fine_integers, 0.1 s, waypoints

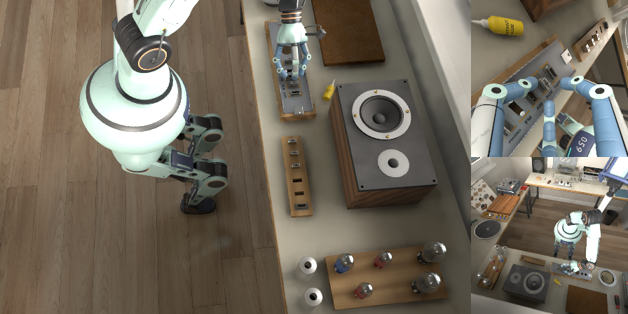R 378 -3 77, -1 -69 -72, -88 -33 33, 38, tips 0 -28 147, 23 13 147, -24 13 147. Base. Camera 135 -799 1202, 3 43 -90, 99 -11 -2
37768,-293,7728,20807,-12626,4956,3819,0,-2781,14704,2274,1326,14652,-2361,1340,14654,0,0,0

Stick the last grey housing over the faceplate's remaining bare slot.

37404,-12659,9003,20895,-12664,4856,3692,0,-2638,14688,2239,1317,14649,-2318,1314,14677,22,23,0
